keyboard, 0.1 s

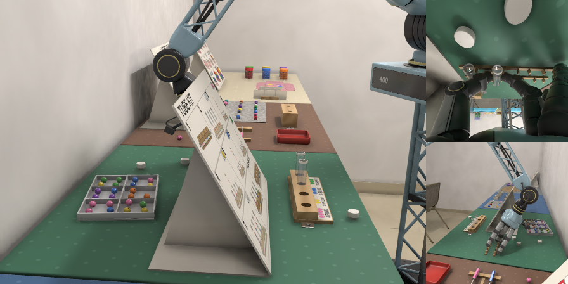R 41 377 1187, 50 86 -3, 10 -2 99, 14, tips 0 -20 175, 30 117 164, 0 17 178, -30 117 164. Base. Camera 402, 0 27 96, 100 -1 0

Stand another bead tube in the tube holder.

> d1 r9 w1 q1 x14 index 0 -2 2 ring 0 -2 2
